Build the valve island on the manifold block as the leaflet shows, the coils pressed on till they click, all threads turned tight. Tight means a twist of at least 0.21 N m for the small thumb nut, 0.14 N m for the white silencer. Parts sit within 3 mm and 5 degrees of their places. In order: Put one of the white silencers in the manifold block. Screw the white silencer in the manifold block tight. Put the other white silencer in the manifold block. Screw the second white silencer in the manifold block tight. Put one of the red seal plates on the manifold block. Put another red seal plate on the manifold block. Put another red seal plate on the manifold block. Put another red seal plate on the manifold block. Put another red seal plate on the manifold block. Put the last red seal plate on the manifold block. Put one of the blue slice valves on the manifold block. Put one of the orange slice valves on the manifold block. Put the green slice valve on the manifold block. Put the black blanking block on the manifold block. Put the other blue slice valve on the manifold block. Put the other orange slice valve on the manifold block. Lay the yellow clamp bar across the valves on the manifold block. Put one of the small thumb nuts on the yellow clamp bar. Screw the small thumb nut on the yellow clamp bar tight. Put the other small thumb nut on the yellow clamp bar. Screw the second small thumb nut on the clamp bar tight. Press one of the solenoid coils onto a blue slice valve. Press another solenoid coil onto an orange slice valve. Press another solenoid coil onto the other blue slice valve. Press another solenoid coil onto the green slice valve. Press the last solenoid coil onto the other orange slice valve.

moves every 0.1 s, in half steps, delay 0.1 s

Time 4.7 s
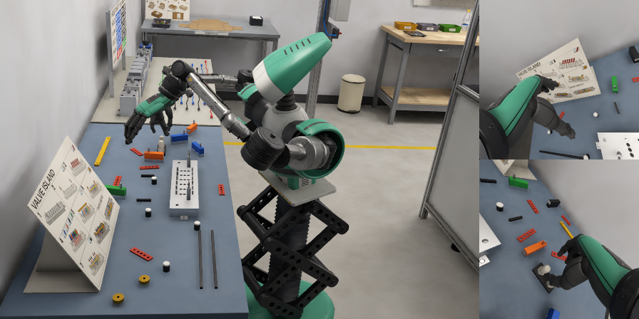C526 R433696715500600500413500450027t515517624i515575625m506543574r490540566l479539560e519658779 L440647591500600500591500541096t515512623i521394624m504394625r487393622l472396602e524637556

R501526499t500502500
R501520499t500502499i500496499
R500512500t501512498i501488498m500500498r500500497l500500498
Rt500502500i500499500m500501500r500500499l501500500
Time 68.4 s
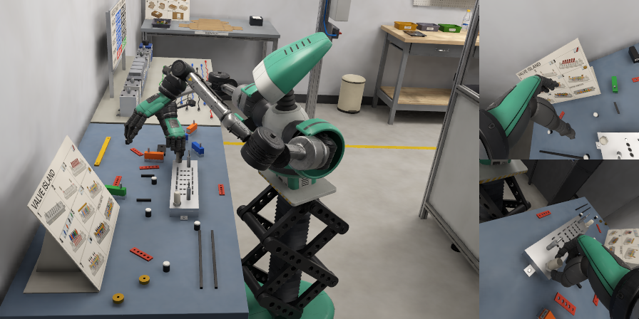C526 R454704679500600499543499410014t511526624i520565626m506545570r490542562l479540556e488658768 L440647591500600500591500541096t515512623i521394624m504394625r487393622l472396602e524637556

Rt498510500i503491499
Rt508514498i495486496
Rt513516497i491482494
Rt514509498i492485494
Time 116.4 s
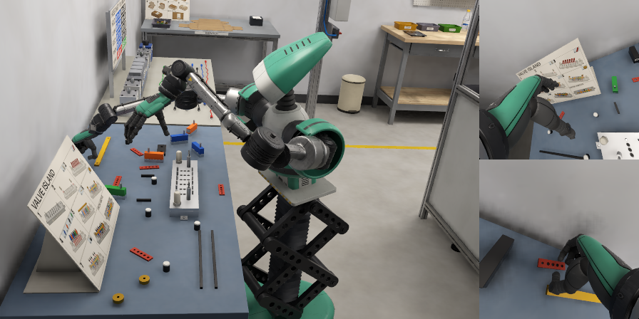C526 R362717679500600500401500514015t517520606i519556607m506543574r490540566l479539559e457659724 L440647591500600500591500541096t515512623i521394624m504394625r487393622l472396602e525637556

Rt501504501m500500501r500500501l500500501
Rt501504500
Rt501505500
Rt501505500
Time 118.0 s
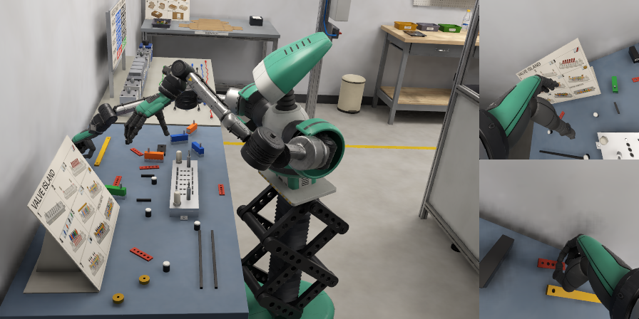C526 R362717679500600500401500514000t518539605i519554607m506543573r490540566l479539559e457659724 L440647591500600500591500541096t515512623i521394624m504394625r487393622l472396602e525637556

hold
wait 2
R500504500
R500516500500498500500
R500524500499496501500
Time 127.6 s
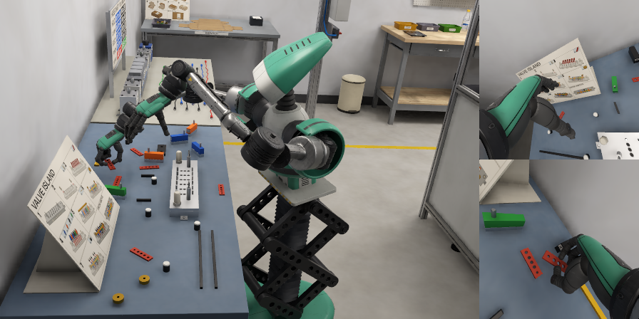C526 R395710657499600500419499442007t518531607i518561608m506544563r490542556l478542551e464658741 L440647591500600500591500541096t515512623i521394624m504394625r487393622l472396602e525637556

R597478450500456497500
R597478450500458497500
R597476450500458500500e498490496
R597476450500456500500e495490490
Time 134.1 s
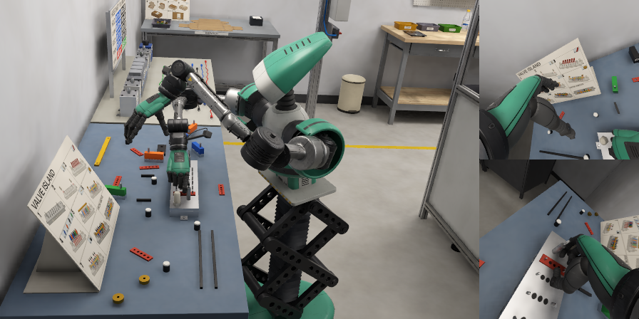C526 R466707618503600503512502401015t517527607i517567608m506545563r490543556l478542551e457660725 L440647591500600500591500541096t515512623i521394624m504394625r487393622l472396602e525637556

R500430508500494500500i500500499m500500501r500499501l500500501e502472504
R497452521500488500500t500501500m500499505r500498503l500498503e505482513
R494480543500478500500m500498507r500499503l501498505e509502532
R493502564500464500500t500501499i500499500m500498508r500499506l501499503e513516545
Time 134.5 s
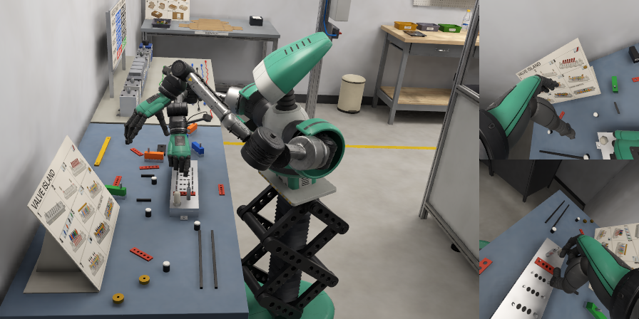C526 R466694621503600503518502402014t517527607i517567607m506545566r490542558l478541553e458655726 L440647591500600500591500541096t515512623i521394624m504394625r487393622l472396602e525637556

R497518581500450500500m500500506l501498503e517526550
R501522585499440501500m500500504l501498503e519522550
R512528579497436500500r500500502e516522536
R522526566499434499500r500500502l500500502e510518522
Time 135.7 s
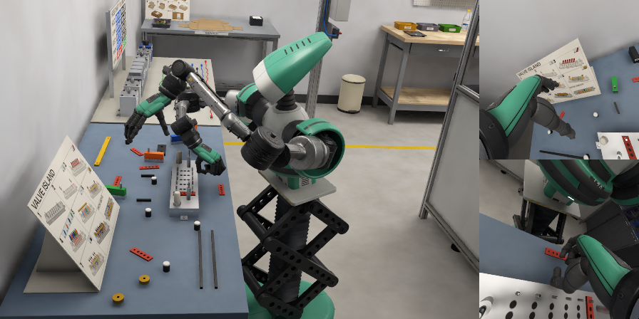C526 R489712647500600500600500491012t517528606i517566608m506543574r490540566l478539559e459666730 L440647591500600500591500541096t515512623i521394624m504394625r487393622l472396602e525637556

R550532483499472499500
R532520489499482499500
R517510494
R506502497500498500500
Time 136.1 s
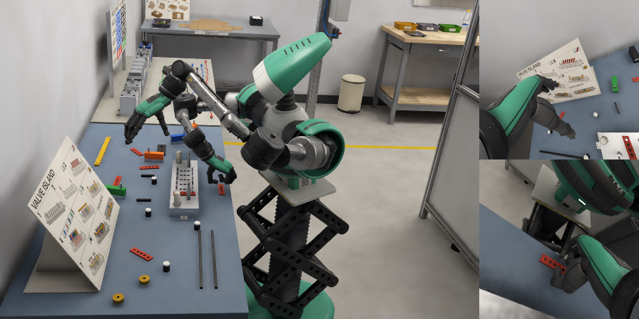C526 R498718644500600500599500510012t517528606i517566608m506543574r490540566l478539559e457670719 L440647591500600500591500541096t515512623i521394624m504394625r487393622l472396602e525637556

hold
hold
R500500500
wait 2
R499512499500498500500t500498500i500502500
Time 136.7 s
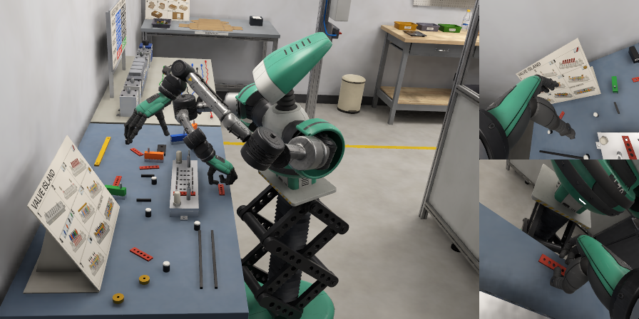C526 R499718644500600500599500510012t517528606i517566608m506543574r490540566l478539559e457670718 L440647591500600500591500541096t515512623i521394624m504394625r487393622l472396602e525637556

R496524499500496500500t499496500i499504500
R499528499
R500522500i500502500
R500516500
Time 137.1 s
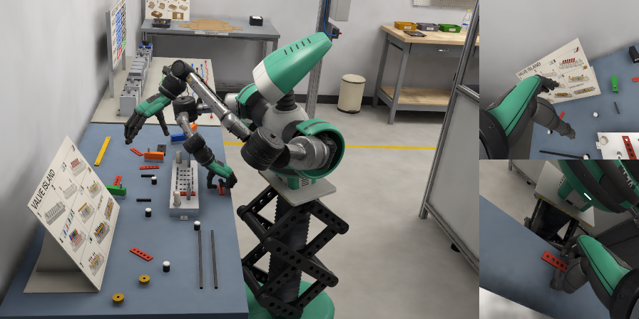C526 R498722643500600500599500512017t517524606i517570608m506543574r490540566l478539559e457672718 L440647591500600500591500541096t515512623i521394624m504394625r487393622l472396602e525637556

R500512500
hold
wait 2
Rt501504501i500496501
hold
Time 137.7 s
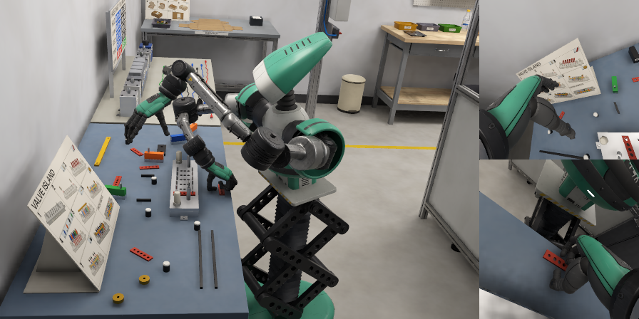C526 R498724643500600500599500512018t517524606i517569607m506543574r490540566l478539559e457673718 L440647591500600500591500541096t515512623i521394624m504394625r487393622l472396602e525637556

Ri500496501
Rt500503500i500496501
Ri500496501
Rt500503500i500496501
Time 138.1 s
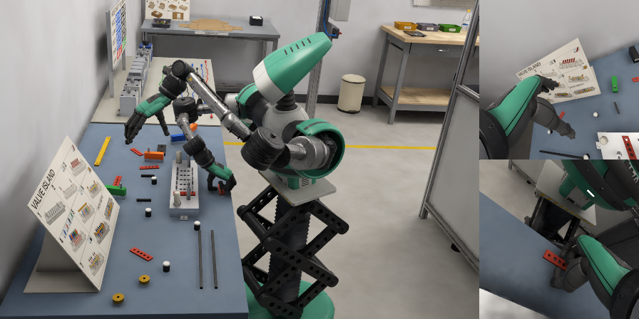C526 R498724643500600500599500512012t517527606i518565607m506543574r490540566l478539559e457673718 L440647591500600500591500541096t515512623i521394624m504394625r487393622l472396602e525637556

Rt500503501i500496501
Ri500496501
R499506501t500500499i500499499
Rt501503498i501497498m500500498r500501498l501500498
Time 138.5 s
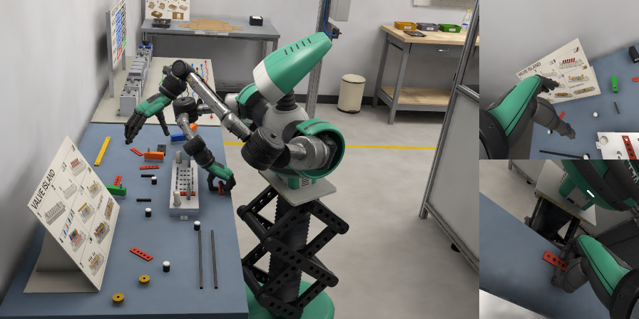C526 R498724643500600500599500512007t517530607i518561608m506543574r490540566l478539559e457673718 L440647591500600500591500541096t515512623i521394624m504394625r487393622l472396602e525637556

Rt501505497i501495497m500500497r500500497
Rm500500497r500500497l501500497
R499500501t501504498m500500497r500500497
R500490500m500500497r500500497l501500498
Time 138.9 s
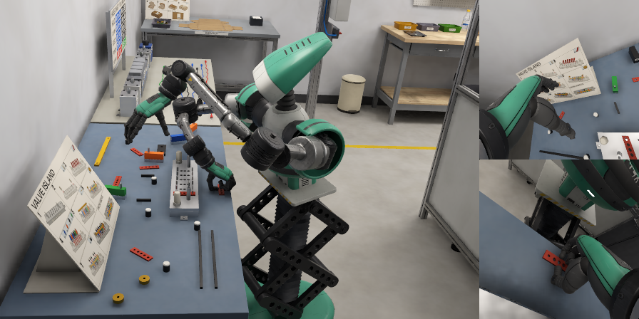C526 R498724643500600500599500512007t517531606i518562607m506543571r490540563l479539557e457673718 L440647591500600500591500541096t515512623i521394624m504394625r487393622l472396602e525637556

R500480500t500503498i501494498m500500497r500500497l500500498
R501472501e497482500
R501472501m500500497r500500497l500500498
R501476501
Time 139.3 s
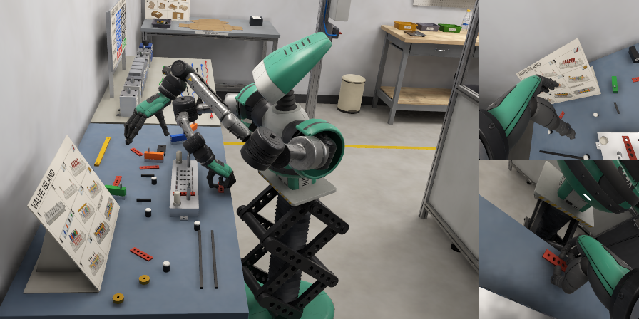C526 R498721643500600500599500512007t518531606i518562607m506543568r490540560l479540555e457671718 L440647591500600500591500541096t515512623i521394624m504394625r487393622l472396602e525637556

R500484500m500500497r500501498l500501498
hold
R500498500
Rm500501499r499501499l500501499
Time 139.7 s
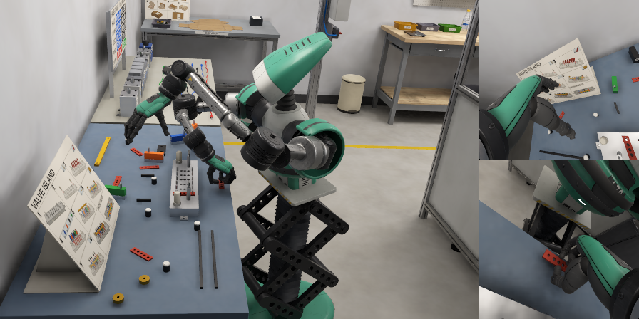C526 R498717643500600500599500512007t518531606i518562607m506543564r491541558l479540552e457670718 L440647591500600500591500541096t515512623i521394624m504394625r487393622l472396602e525637556

hold
R497496497500506500500
R490490493500514500500t499503498m500501499r500501499
R480484490500526500500
R472480486500538500500
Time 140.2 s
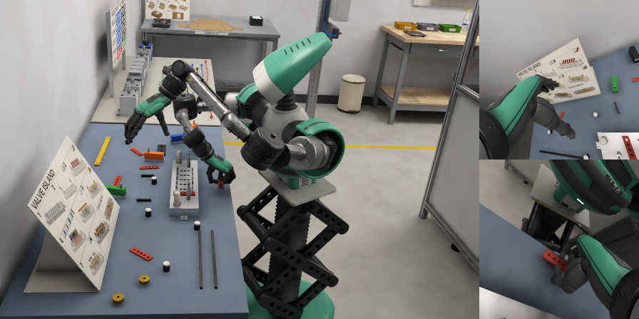C526 R497716643500600500600500507007t518531606i518562607m506545563r490542557l478541551e457670719 L440647591500600500591500541096t515512623i521394624m504394625r487393622l472396602e525637556

R467478483500548500500
R464478483500550500500e506482535
R462478482500552500500
R464476480500552500500
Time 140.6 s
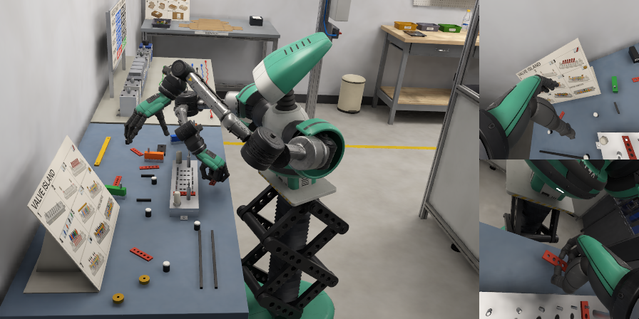C526 R490712640500600500597500476008t517531606i518562607m506545563r490542556l478541551e458667724 L440647591500600500591500541096t515512623i521394624m504394625r487393622l472396602e525637556

R464476480499550501500
R464476480499550501500
R462480482500552500500
R462484482499552499500
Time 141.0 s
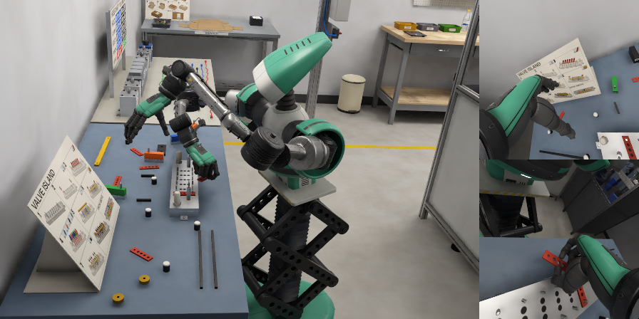C526 R482707635500600500581500442008t517531606i518562607m506545563r490542556l478541551e459664730 L440647591500600500591500541096t515512623i521394624m504394625r487393622l472396602e525637556

R461490481499552501500e507484520
R462494479499552501500e505482515
R464496480500552500500
R465498482500550500500
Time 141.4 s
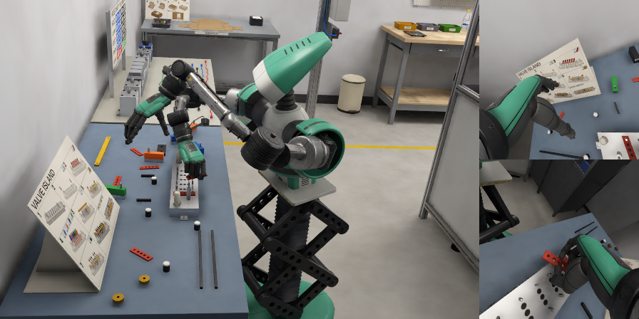C526 R474705631500600500553500415008t517531606i518562607m506545563r490542556l478541551e460662734 L440647591500600500591500541096t515512623i521394624m504394625r487393622l472396602e525637556

R467498483499546501500
R472502486499540501500
R480510490500528500500
R488522495500516500500
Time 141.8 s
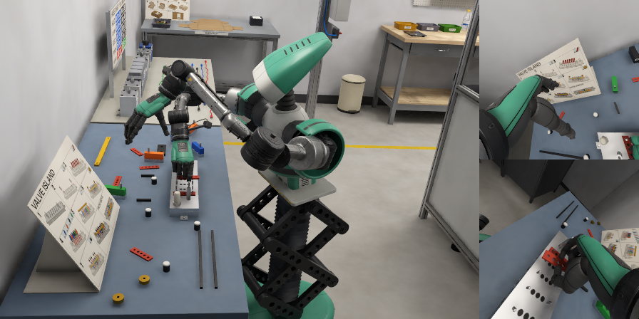C526 R467705628500600500522500402008t517531606i518562607m506545563r490542556l478541551e461660735 L440647591500600500591500541096t515512623i521394624m504394625r487393622l472396602e525637556

R494522497499508501500
R500514500
hold
R500500500
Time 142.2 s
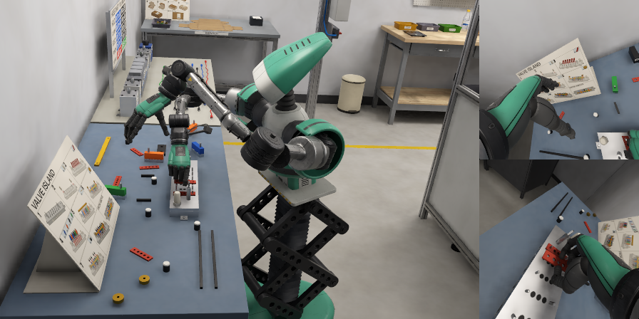C526 R465709627500600499514499401008t517531606i518562607m506545563r490542556l478541551e461661735 L440647591500600500591500541096t515512623i521394624m504394625r487393622l472396602e525637556

hold
hold
hold
R500500500501502499500
R499504499503504500500
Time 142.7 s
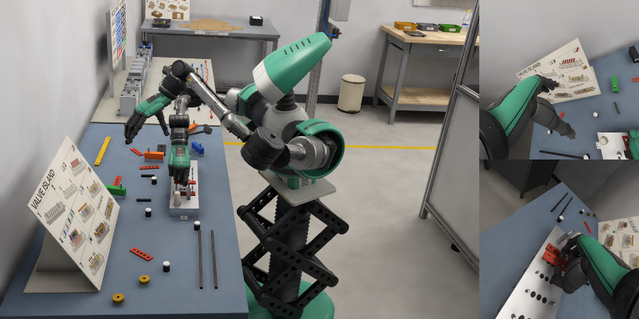C526 R465709627500600499514499401008t517531606i518562607m506545563r490542556l478541551e461661735 L440647591500600500591500541096t515512623i521394624m504394625r487393622l472396602e525637556

R497506497503504500500
R499508499
R500508500
R501508501
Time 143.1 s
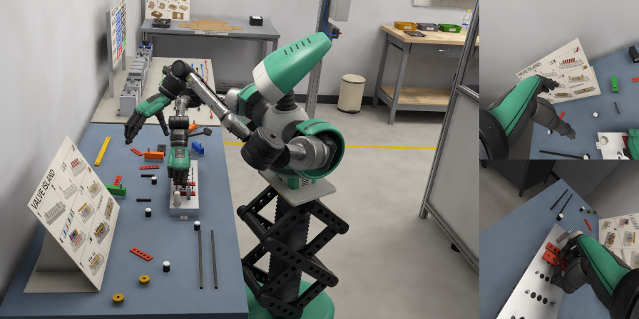C526 R465710627501600501512501401008t517531606i518562607m506545563r490542556l478541551e461662734 L440647591500600500591500541096t515512623i521394624m504394625r487393622l472396602e525637556

R500508500
R500508500
R500508500
R500510500
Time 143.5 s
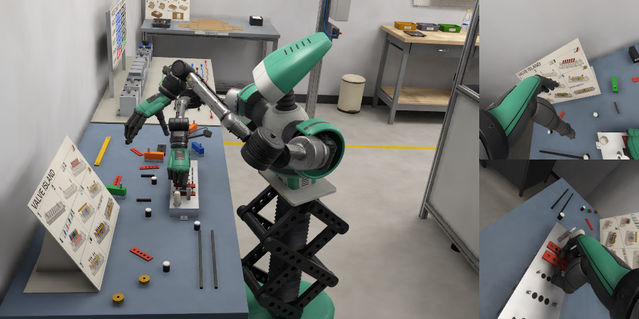C526 R465712627501600501512501401008t517531606i518562607m506545563r490542556l478541551e461662734 L440647591500600500591500541096t515512623i521394624m504394625r487393622l472396602e525637556

R500510500
R500508500
R500508500
R500508500
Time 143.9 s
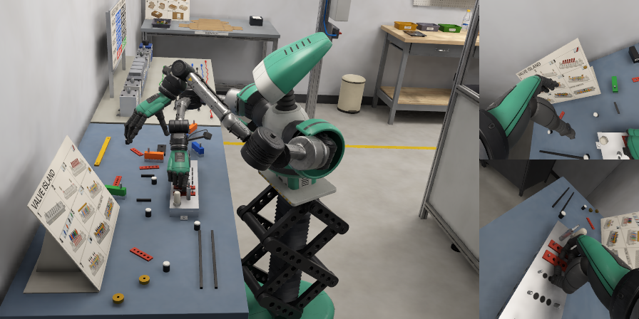C526 R465714627501600501512501401008t517531606i518562607m506545563r490542556l478541551e461663734 L440647591500600500591500541096t515512623i521394624m504394625r487393622l472396602e525637556

R500506500
hold
hold
R500500500
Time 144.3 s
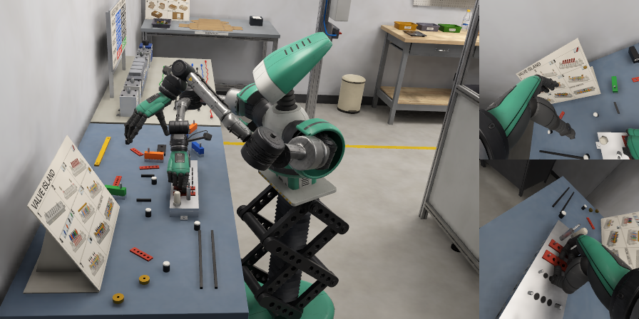C526 R465715627500600500512500401008t517531606i518562607m506545563r490542556l478541551e461664734 L440647591500600500591500541096t515512623i521394624m504394625r487393622l472396602e525637556

hold
hold
hold
R500500500
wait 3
Rt499502499i501496498r500501500
R500502500t500501500i500499500r500501500
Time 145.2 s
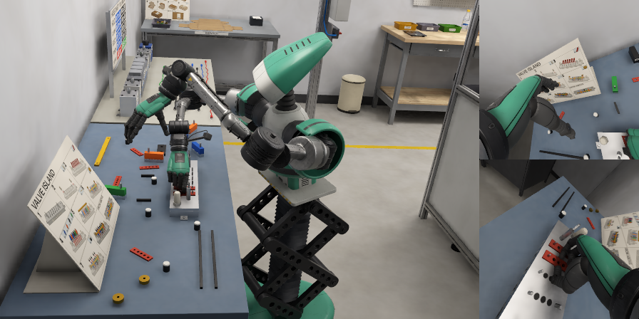C526 R465715627501600501512501401008t517531606i518562607m506545563r490542556l478541551e461664734 L440647591500600500591500541096t515512623i521394624m504394625r487393622l472396602e525637556

R500504500t500499500i500501500r500499500
Rt500498500i500502500r500499500
Rt500497500i500503500
hold
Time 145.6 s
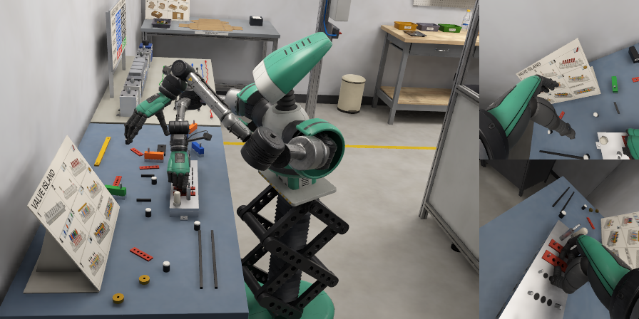C526 R465715627500600501512501401009t517530607i518562607m506545563r490542556l478541551e461664734 L440647591500600500591500541096t515512623i521394624m504394625r487393622l472396602e525637556

Ri499503501
Ri499504502
hold
Ri499504502
R500498500
R500482503500502500500
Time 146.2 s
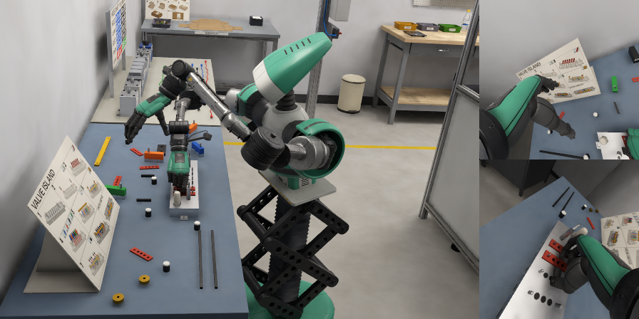C526 R465715627501600501512500401012t517528607i518564607m506545563r490542556l478541551e461664734 L440647591500600500591500541096t515512623i521394624m504394625r487393622l472396602e525637556

R496466507500504500500
R484462523500510500500m500499504r500499502l500499502
R471466541500520500500i500499500m500499506r500499506l500499503
R455478564500532500500m500500506
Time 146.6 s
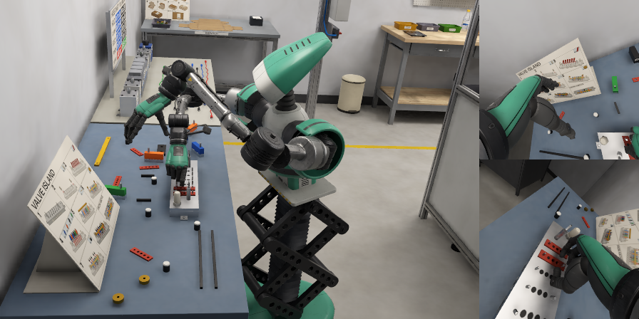C526 R462709630500600500507500400013t517528607i517567608m506544565r490541558l478541552e462662737 L440647591500600500591500541096t515512623i521394624m504394625r487393622l472396602e525637556

R442490582500540500500m500500506l501499505
R436506591500542500500m500500505r500500502
R434518591500544500500m500499504r500500502l501499504
R434522591500544500500r500500502l500500502
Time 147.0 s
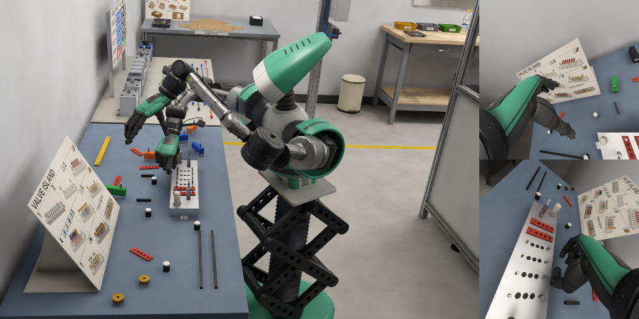C526 R450708647501600500478500402013t517528607i517566608m506544572r490541563l479539558e471661752 L440647591500600500591500541096t515512623i521394624m504394625r487393622l472396602e525637556

R434524591500544500500r500500502
R435524589500544500500m500500501r500500502l500500501
R436524588501542501500
R444522579501538501500
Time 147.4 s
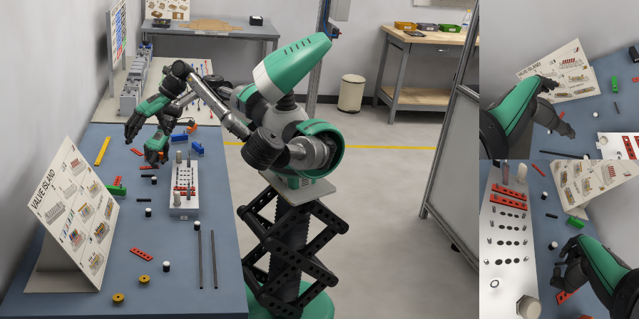C526 R436713667501600499448499415012t517528607i517566608m506543574r490540565l479539559e483661764 L440647591500600500591500541096t515512623i521394624m504394625r487393622l472396602e525637556

R454518566500532500500
R464512548500524500500
R476508532501516501500
R488504516501508501500
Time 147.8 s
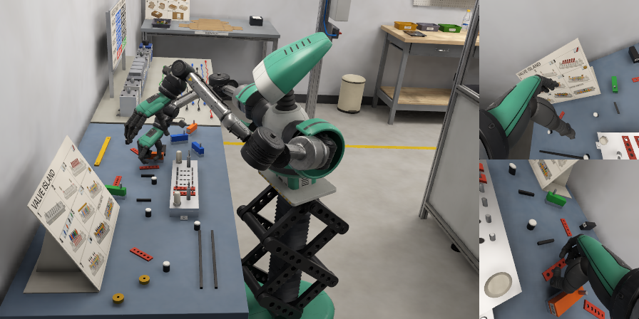C526 R427716680500600499431500428012t517528607i517566608m506543574r490541566l479539560e490660769 L440647591500600500591500541096t515512623i521394624m504394625r487393622l472396602e525637556

hold
R499500501500502500500
hold
hold
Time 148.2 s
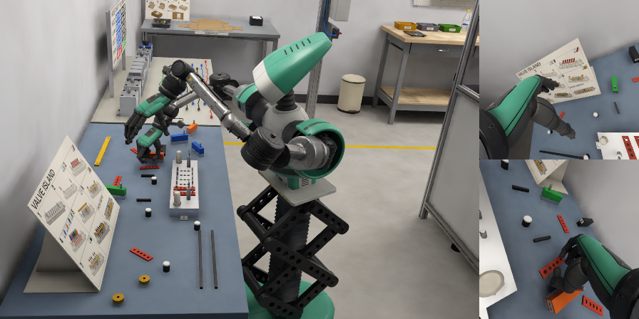C526 R426717681500600499429500430012t517528607i517566608m506543574r490541566l479539560e490660769 L440647591500600500591500541096t515512623i521394624m504394625r487393622l472396602e525637556

Rt500501500i500499500
Rt500505500i501495500
Ri501494500
Ri501494500
Ri500494500
Rt500501500
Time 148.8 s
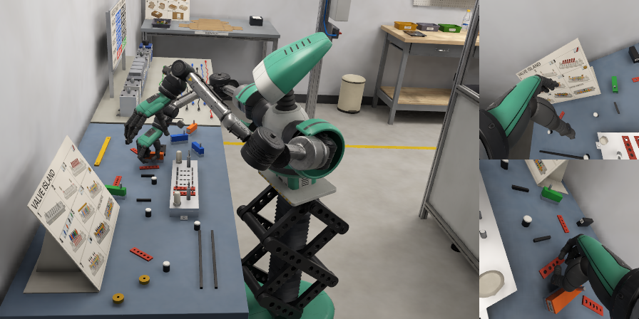C526 R426717681500600499429500430005t518532607i518561608m506543574r490541566l479539560e490660769 L440647591500600500591500541096t515512623i521394624m504394625r487393622l472396602e525637556

Rt500502500
Rt500503499
Rt500504499
Rt500500499i500498499
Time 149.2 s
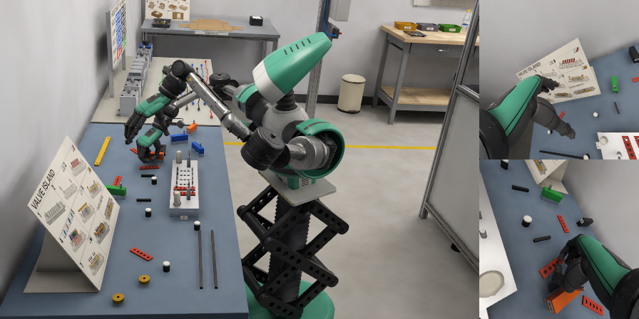C526 R426717681500600499429500430000t518535606i518557608m506543574r490541566l479539560e490660769 L440647591500600500591500541096t515512623i521394624m504394625r487393622l472396602e525637556

Rt500502499i501496498m500500498r500500499l500500498
Rt500499500i500499499m499500500r500499500l501500500
Rt500502499i500498499m500500499r500500499l501500500
R500506500t500501501i500502501m500500501r500500501l500500501
R499520501503498500500
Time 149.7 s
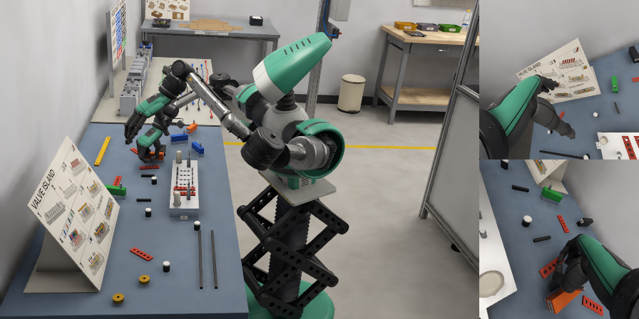C526 R426717681500600499429500430000t518536605i519554607m506543573r490540565l479539559e490660769 L440647591500600500591500541096t515512623i521394624m504394625r487393622l472396602e525637556

R497524503
R499520501
R500514500
R501510499
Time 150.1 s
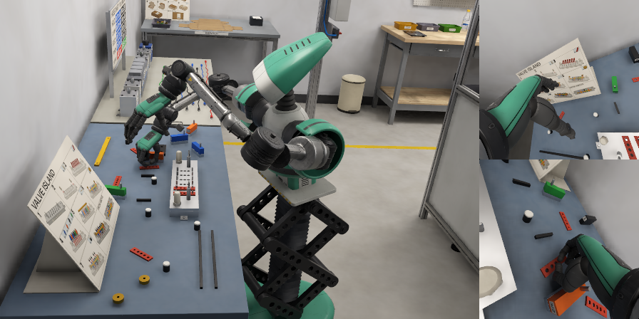C526 R426721682500600501430501429000t518537606i519556608m506543574r490540566l479539560e490661769 L440647591500600500591500541096t515512623i521394624m504394625r487393622l472396602e525637556

R501506499
hold
hold
hold
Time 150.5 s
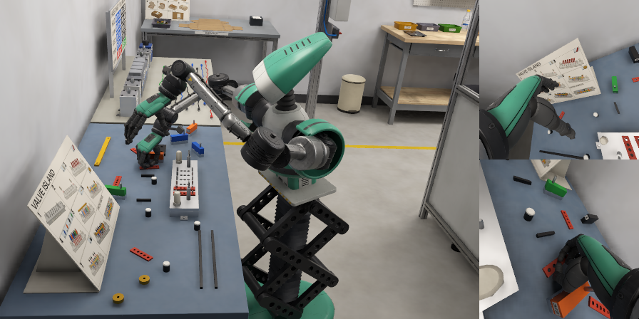C526 R426723681500600501430501429000t518537606i519556608m506543574r490540566l479539560e489661768 L440647591500600500591500541096t515512623i521394624m504394625r487393622l472396602e525637556

Ri499500500
hold
R500500500
R500502500
hold
R496504502
R487502499
R479502500i500501501
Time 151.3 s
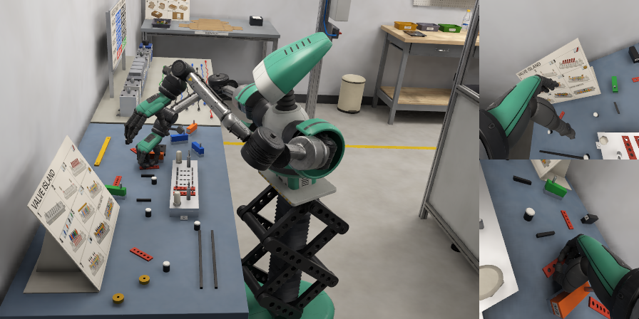C526 R426723681500600500430500429000t518537606i519555607m506543574r490540566l479539560e489661768 L440647591500600500591500541096t515512623i521394624m504394625r487393622l472396602e525637556

R474502498
R472502499
R472502499
R474502498i499502501
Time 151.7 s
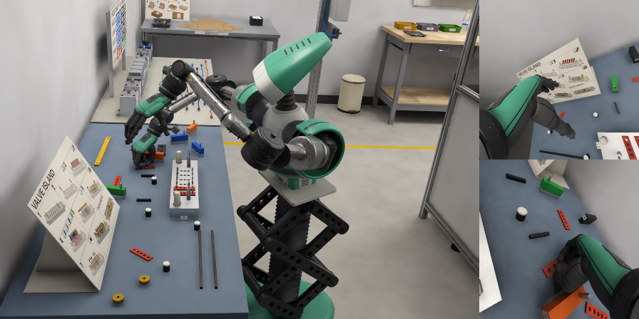C526 R421723681500600501430500429000t518538606i519555607m506543574r490540566l479539560e486662766 L440647591500600500591500541096t515512623i521394624m504394625r487393622l472396602e525637556

R477502498t500501500
R484502499
hold
hold
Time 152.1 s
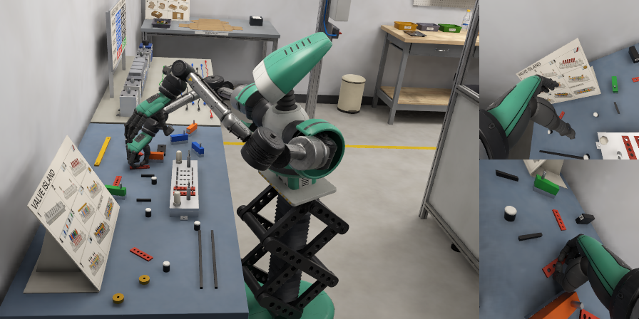C526 R416723681500600501430501429000t518538606i519556607m506543574r490540566l479539560e484663765 L440647591500600500591500541096t515512623i521394624m504394625r487393622l472396602e525637556

R500502500i500502502
Rt500499500
Ri499503502
R500492500t500493500i498509501
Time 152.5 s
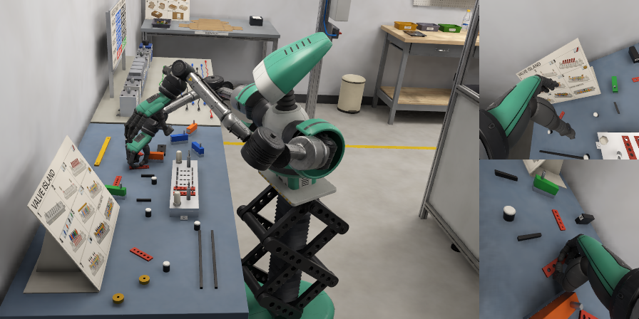C526 R416723681500600501429500429000t518538606i519556608m506543574r490540566l479539560e484663765 L440647591500600500591500541096t515512623i521394624m504394625r487393622l472396602e525637556

R500476500t499488501i497516501
R500454500t499488500i498514499
R503434500i499506499
R503426500i500500499
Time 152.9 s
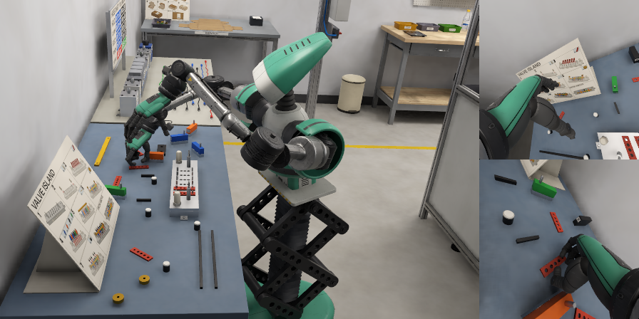C526 R416718681500600501429500429015t517527607i517570609m506543574r490540566l479539560e484662765 L440647591500600500591500541096t515512623i521394624m504394625r487393622l472396602e525637556

R501428501499500499500
R500442500t500499500
R500458500
R500476500
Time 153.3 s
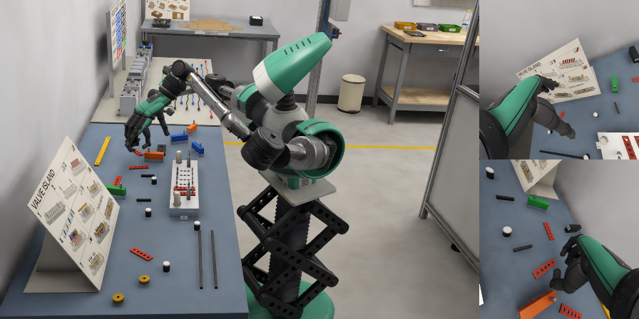C526 R416704681500600500429500429018t517524606i517571608m506543574r490540566l479539560e485660765 L440647591500600500591500541096t515512623i521394624m504394625r487393622l472396602e525637556

R500488500
hold
hold
hold
